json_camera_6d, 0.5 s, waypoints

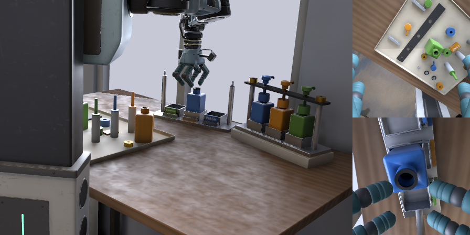R 50 -100 1669, -3 97 26, -62 19 -76, 32, tips 19 -24 109, 19 24 109, -19 24 109, -19 -24 109. L -366 -331 1491, -6 96 27, 99 8 -7, 112, tips 19 66 131, 19 -66 131, -19 -66 131, -19 66 131. Base. Camera 478, 6 -96 -28
{"right": {"position": [0.050, -0.100, 1.669], "rotation": [0.787, 0.180, -0.590, -0.616, 0.191, -0.764], "gripper": 0.032, "thumb": [0.019, -0.024, 0.109], "index": [0.019, 0.024, 0.109], "middle": [-0.019, 0.024, 0.109], "ring": [-0.019, -0.024, 0.109]}, "left": {"position": [-0.366, -0.331, 1.491], "rotation": [0.092, -0.269, 0.959, 0.994, 0.079, -0.073], "gripper": 0.112, "thumb": [0.019, 0.066, 0.131], "index": [0.019, -0.066, 0.131], "middle": [-0.019, -0.066, 0.131], "ring": [-0.019, 0.066, 0.131]}, "base": [0.000, 0.000, 0.000]}

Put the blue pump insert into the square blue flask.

{"right": {"position": [-0.099, -0.108, 1.523], "rotation": [0.791, 0.198, -0.578, -0.610, 0.187, -0.770], "gripper": 0.033, "thumb": [0.019, -0.025, 0.109], "index": [0.019, 0.024, 0.109], "middle": [-0.019, 0.024, 0.109], "ring": [-0.019, -0.024, 0.109]}, "left": {"position": [-0.366, -0.332, 1.491], "rotation": [0.092, -0.269, 0.959, 0.994, 0.079, -0.073], "gripper": 0.112, "thumb": [0.019, 0.066, 0.131], "index": [0.019, -0.066, 0.131], "middle": [-0.019, -0.066, 0.131], "ring": [-0.019, 0.066, 0.131]}, "base": [0.000, 0.000, 0.000]}
